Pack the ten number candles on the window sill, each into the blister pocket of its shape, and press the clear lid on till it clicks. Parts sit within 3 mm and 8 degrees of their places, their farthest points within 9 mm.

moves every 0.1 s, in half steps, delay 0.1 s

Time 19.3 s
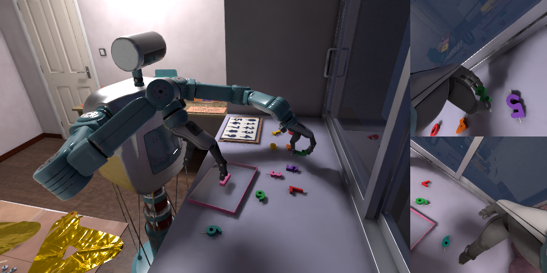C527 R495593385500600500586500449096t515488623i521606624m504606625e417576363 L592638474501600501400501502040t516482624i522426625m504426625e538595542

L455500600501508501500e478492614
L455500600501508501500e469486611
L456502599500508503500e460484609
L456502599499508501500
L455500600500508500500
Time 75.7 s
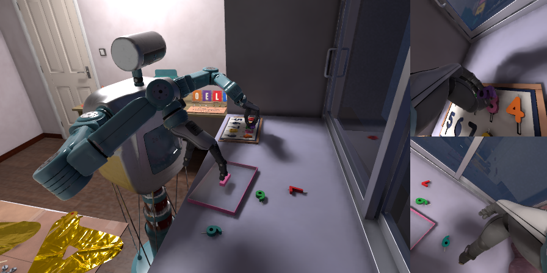C527 R495593385500600500586500449096t515488623i521606624m504606625e417576363 L554638550500600500413500451023t515475624i521439625m504434625e503585605

L482500551501462501500
L483502553501462501500
L483500553500462500500
L482500551500462500500e478502512
L480500553501462501500e478498512
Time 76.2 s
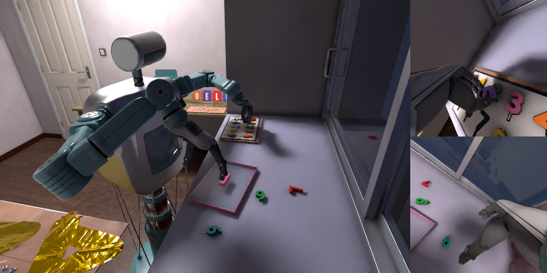C527 R495593385500600500586500449096t515488623i521606624m504606625e417576363 L549638564500600500436500423023t515475624i521439625m504434625e496589608

L482500554501462501500e478496512
L483500553500462500500e476498511
L482500551500462500500e476496511
L482500551500462500500e480486509
L483502553501462501500e483482509
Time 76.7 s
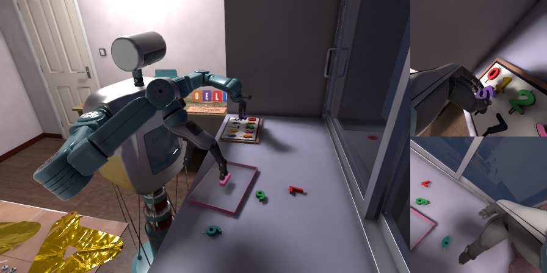C527 R495593385500600500586500449096t515488623i521606624m504606625e417576363 L544638578500600499467499406023t515475624i521439625m504434625e490589611

L483502550501464501500e483486509
L484504549501466499500e480488506
Re496496499 L486516541501472499500e485486505
L488528533501478501500e492484503
L495530517501488501500e499490501
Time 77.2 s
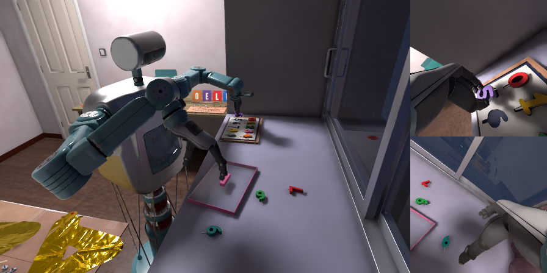C527 R494593386500600500586500449096t515488623i521606624m504606625e417575363 L540641591500600500496500400023t515475624i521439625m504434625e485584613

L499524504e503492500
L500514500e503494500
L500506500499500499500e500496500
hold
hold
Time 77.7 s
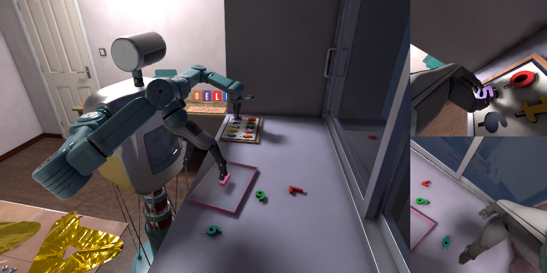C527 R494593386500600500586500449096t515488623i521606624m504606625e417576363 L539645592500600500500500400023t515475624i521439625m504434625e485582613

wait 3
L500504500500496500500t500492498m501504498
L500508500500494500500
L500510500
L500510500500498500500
hold
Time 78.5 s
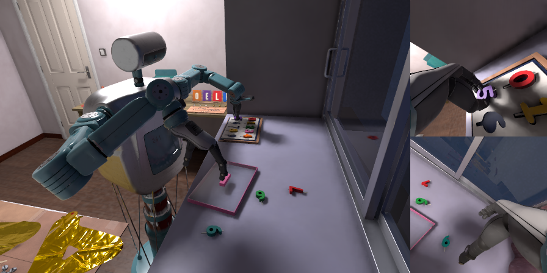C527 R495593385500600500586500449096t515488623i521606624m504606625e417576363 L539646592500600500503500400023t515475624i521439625m504435625e486582612

L501502501
hold
L500502500
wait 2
Lt500496500i500502500m500502500
Lt500501500i500501500m500501500
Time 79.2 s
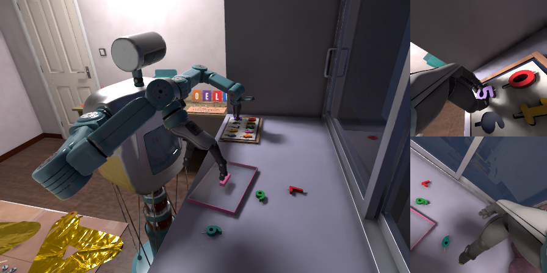C527 R494593385500600500586500449096t515488623i521606624m504606625e417576363 L539647593500600500503500400023t515475624i521439625m504435625e486582612

Li500499500m500499500
Lt500502500i500498500m500498500
Lt500502500i500497500m500497500
L500498500t500503500i500496500m500497500
L500488500t500504500i500495500m500496500
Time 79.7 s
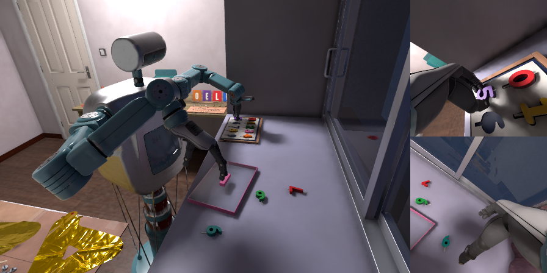C527 R494593385500600500586500449096t515488623i521606624m504606625e417576363 L539647593500600500503500400027t514477624i521438625m504433625e486582612

L500474497500502500500i500495500
L505462483500508500500t501500500i500494500e504490498
L510458463500514500500t501500500i500494500m500497500e522484491
L518470434501524501500i500495500
L522486413500532500500
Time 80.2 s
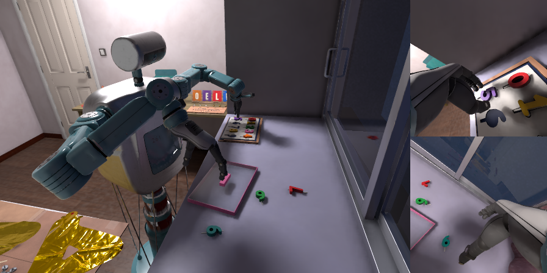C527 R494593386500600500586500449096t515488623i521606624m504606625e417575363 L540640589500600500498500400036t515480624i522430625m504428625e487581612

L524496402500536500500
L523500398500538500500
L521502396500538500500
L518500396500536500500
L517500395499534501500
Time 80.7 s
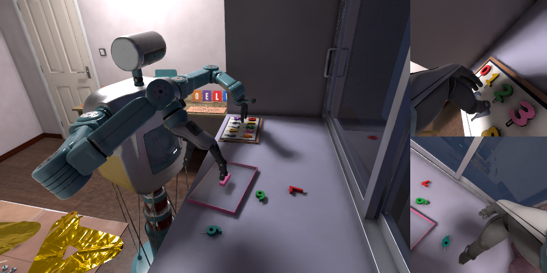C527 R495593385500600500586500449096t515488623i521606624m504606625e417575363 L546638563500600501465501406038t515480624i522427625m504426625e505582603

L514500392499534501500
L513500394499532499500e567504429
L511500392499530499500e563498428
L510500394500530500500e559496421
L506500392499530501500e552488419
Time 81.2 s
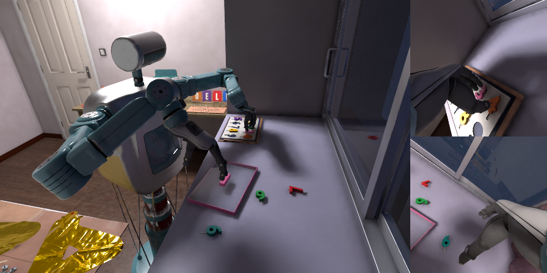C527 R495593385500600500586500449096t515488623i521606624m504606625e417575363 L550638534500600500439500421039t515480624i522427625m504426625e524584585

L506500392499528501500e546474414
L503500392500526500500e541458404
L500500392499526499500e531450403
Re504504501 L499498394499524499500e523450406
L499498394497524500500e514462403
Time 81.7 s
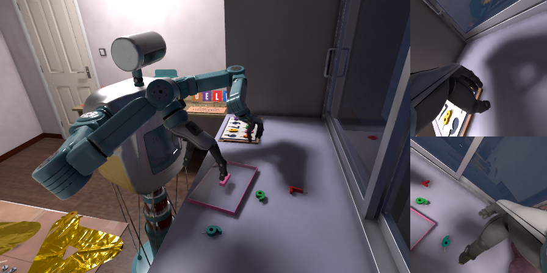C527 R495593385500600500586500449096t515488623i521606624m504606625e417575363 L551638505500600501420500440039t515480624i522427625m504426625e536577560

L497500395500522500500
L494498393500522500500
L491502393499522501500
L491500393497520500500
L490500394499518499500e488500414
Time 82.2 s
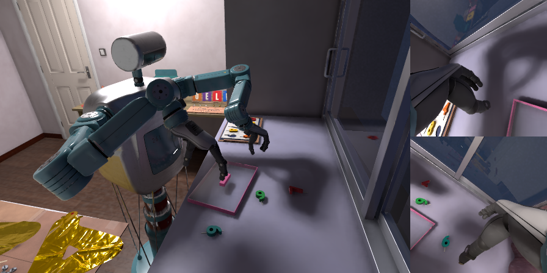C527 R495593385500600500586500449096t515488623i521606624m504606625e417576363 L549638476499600501410500457039t515480624i522427625m504426625e538572534

L489500393499518499500e481498410
L487500394499516499500
L484498394499516499500
L483500396500516500500
L483502399499514501500
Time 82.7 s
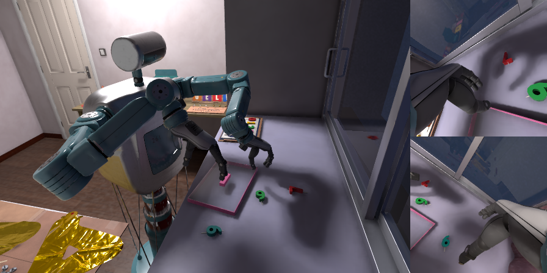C527 R495593385500600500586500449096t515488623i521606624m504606625e417576363 L546638447500600501404500472039t515480624i522427625m504426625e532574510

L483506404497512500500
L487516424499510499500
L490526447499506499500e471542458
L495530470499504499500e484544476
L500526489e494532492
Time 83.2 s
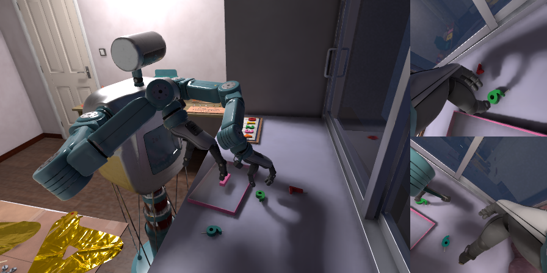C527 R494593385500600500586500449096t515488623i521606624m504606625e417576363 L542641425500600501402500482039t515480624i522427625m504426625e522581492

L500514497e500520500
Le502514504
hold
Le502512504
hold
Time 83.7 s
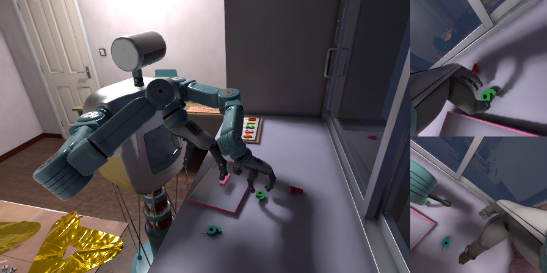C527 R495593385500600500586500449096t515488623i521606624m504606625e417576363 L541645423500600500401500483039t515480624i522427625m504426625e521586491

hold
Le500508500
L500500500
hold
hold
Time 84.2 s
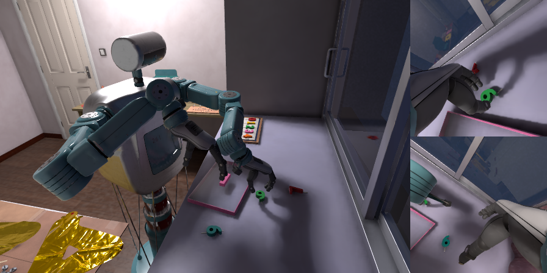C527 R494593385500600500586500449096t515488623i521606624m504606625e417576363 L541645423500600500401500483039t515480624i522427625m504426625e521588492

L500506500
L500512500500502500500
L500516500
L501516501t500497500i500502500m500503500
L501516501t500495500i500504500m500505500
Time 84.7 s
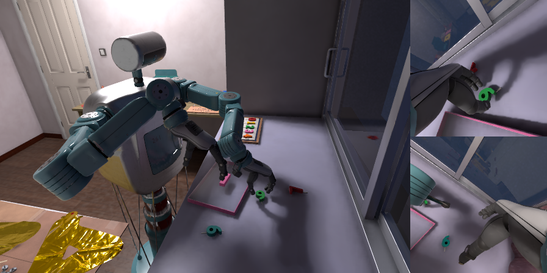C527 R495593385500600500586500449096t515488623i521606624m504606625e417576363 L542647423500600500401500484038t515480624i522427625m504426625e521590492

L500514500
L499510499t500496500i500504500m500505500
Lt500497500i500504500m500505500
Lt500497500i500504500m500505500
Lt500502500i500504500m500499500
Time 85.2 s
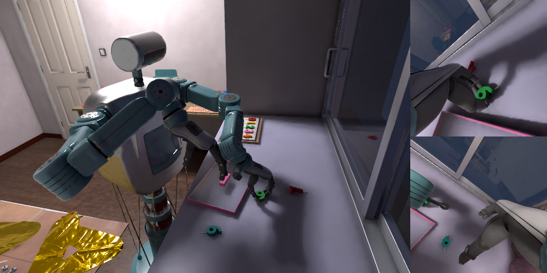C527 R495593385500600500586500449096t515488623i521606624m504606625e417576363 L542650423500600500401500484027t515475624i522433625m504433625e521591492

Lt500499500i499500500m500501500
Lt500494499i499501499m500502499
Lt501488498i499504499m500504499
Lt500491498i500504499
Li500505499m500504499
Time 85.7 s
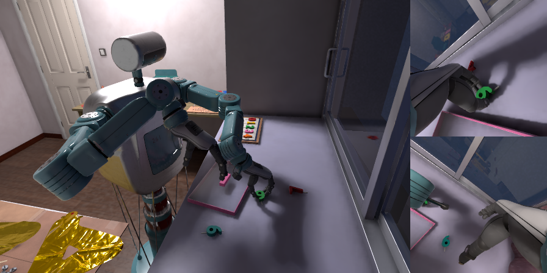C527 R495593385500600500586500449096t515488623i521606624m504606625e417576363 L542650423500600500401500484026t516474624i521433625m504434625e521591492

hold
L500498500
L500486500i500504499
L500472503
L500454511500506500500
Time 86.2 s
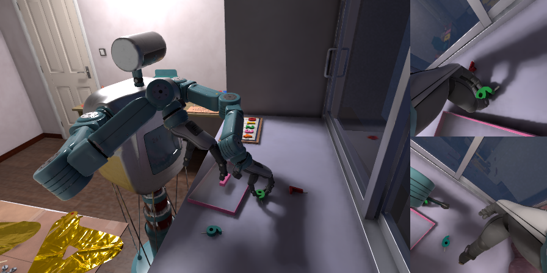C527 R495593385500600500586500449096t515488623i521606624m504606625e417576363 L542648423500600500401500484025t515474624i521434625m504434626e521591492

L498446523500514500500
L495458543500524500500
L493478560501532501500e547478575
L492492567501536501500t500491498i500505499e546482588
L491498568501538501500t501490498m500505498
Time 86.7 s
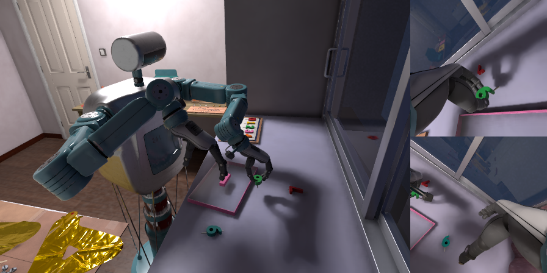C527 R495593385500600500586500449096t515488623i521606624m504606625e417576363 L540638434500600500400500504025t515474624i521434625m504434626e529585504

L491500568500538500500t501489497i500506498
L492500570500538500500
L491502571501538501500
L489502572501538501500
L489500572501538501500
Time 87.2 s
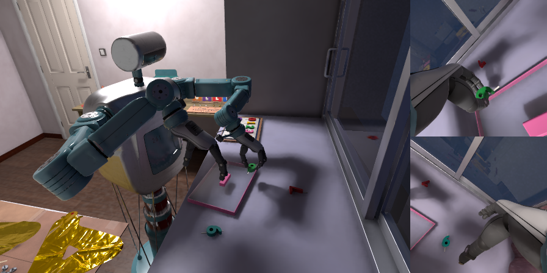C527 R495593385500600500586500449096t515488623i521606624m504606625e417576363 L538638452501600500408501539025t515474624i521434625m504434625e538583529

L491500574501538501500e499490606
L491500574501536501500
L491500574500536500500
L491500577500538500500
L491500579501538501500
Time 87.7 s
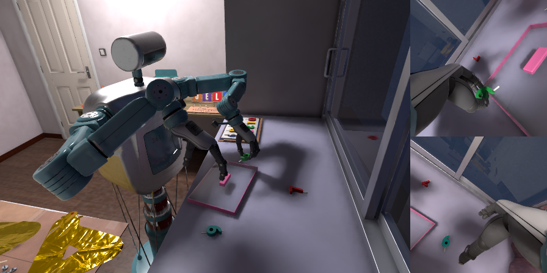C527 R495593385500600500586500449096t515488623i521606624m504606625e417576363 L535638472501600500427501568025t515474624i521434625m504434625e537582557

L491500579501538501500
L491500579501538501500
L491500579501538501500
L489502581501538501500
L491502582500538500500
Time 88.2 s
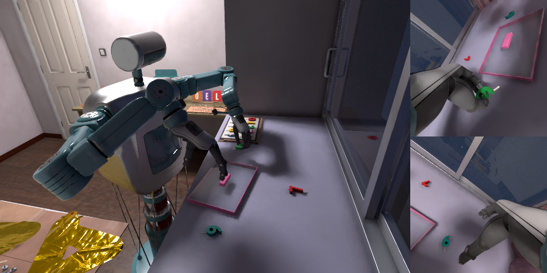C527 R495593385500600500586500449096t515488623i521606624m504606625e417576363 L533638494500600500455500589025t515474624i521434625m504434625e523582586

L492500584500538500500
L491500585500538500500
L491500585500538500500
L488500585501540501500
L488500585501540501500e439508533
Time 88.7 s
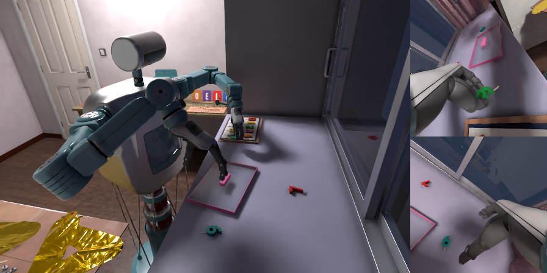C527 R495593385500600500586500449096t515488623i521606624m504606625e417576363 L530638519500600500492501600025t515474624i521434625m504434625e499583607

L490502584503538500500e444510527
L491506582503536500500e454510520
L492518567501530501500e468506514
L493530548500522500500e482502508
L496532527503512500500e494500503
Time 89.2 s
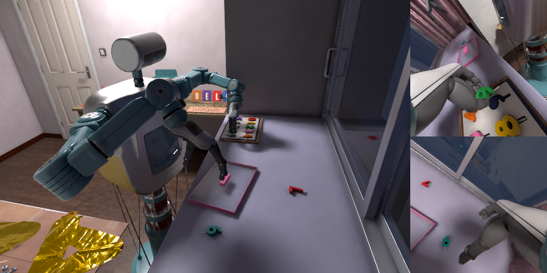C527 R494593386500600500586500449096t515488623i521606624m504606625e417576363 L528641537500600499519501598025t515474624i521434625m504434625e488585612

L499526510503504500500e503500500
L500516500e504500498
Le503500500
hold
hold
L500500500
